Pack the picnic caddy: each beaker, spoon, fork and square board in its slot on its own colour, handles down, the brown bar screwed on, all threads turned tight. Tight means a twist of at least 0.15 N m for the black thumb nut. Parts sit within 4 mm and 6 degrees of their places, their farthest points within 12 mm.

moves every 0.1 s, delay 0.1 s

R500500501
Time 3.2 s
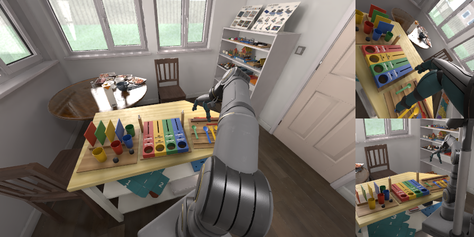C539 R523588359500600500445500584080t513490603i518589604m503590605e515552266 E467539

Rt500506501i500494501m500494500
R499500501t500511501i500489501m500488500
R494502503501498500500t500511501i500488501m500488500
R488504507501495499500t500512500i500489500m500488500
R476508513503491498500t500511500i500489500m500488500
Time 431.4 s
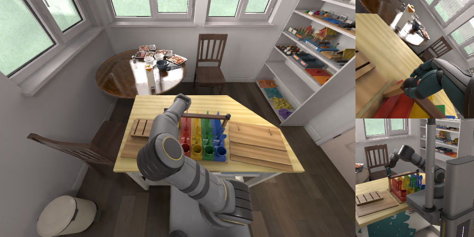C552 R502641375500600499496501600031t512518605i518561606m503561605e494563279 E500552

R501499500500441501500t500499500
R501497501501434501500
R501497501501432501500e526509542
R501498500501431501500m501500500
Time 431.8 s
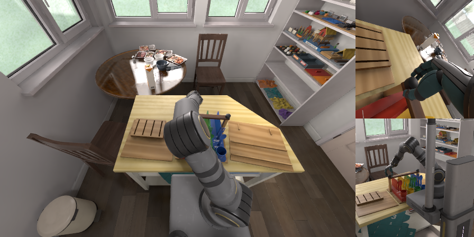C552 R501641375501600499443501582035t512515605i518563606m503563605e506557288 E500552

R502500499500431501500
R502501499499431500500
R503501499499432500500
R503501499499439500500
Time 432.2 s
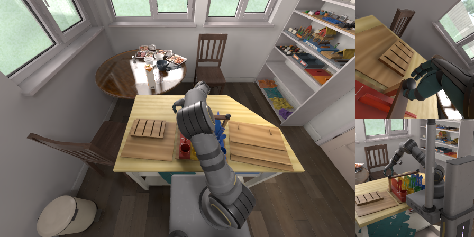C552 R501640375500600501401500517035t512516605i518563606m504563605e512565303 E500552

R503501499499449501500
R502501499499467500500
R501500499
hold
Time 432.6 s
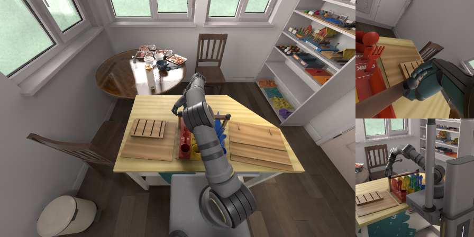C552 R502641375500600500412500453035t512516605i518563606m504563605e517578314 E500552

hold
hold
Rt500504500i500497500m500497500
Rt500506500i500494500m500495500
Rm500495500
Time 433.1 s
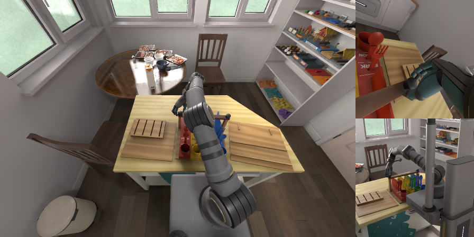C552 R502641375501600500413501452030t512518605i518561606m504561605e517578314 E500552

Rt500502500i500498500m500499500
Rt501504499i500498499m500500499
hold
R500499500500502501500t501506499i500497500m500498500
R500499500500514501500t500505499i500498500
R500499500500529500500
